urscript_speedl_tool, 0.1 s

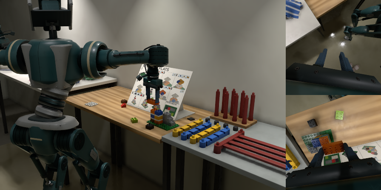R 51 459 1501, 0 100 0, -65 0 76, 62. L -845 263 1778, 34 94 -1, -4 1 -100, 40. Base. Camera 584, 0 28 96, 100 1 0

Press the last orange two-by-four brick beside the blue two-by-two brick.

speedl(in_tool([-0.074, -0.119, 0.057, 0.00, 0.00, 0.00]), a=5) # right
rq_move(133) # right
speedl(in_tool([0.000, 0.000, 0.000, 0.00, 0.00, 0.00]), a=5) # left
rq_move(161) # left
set_base([0.000, 0.000, 0.00])
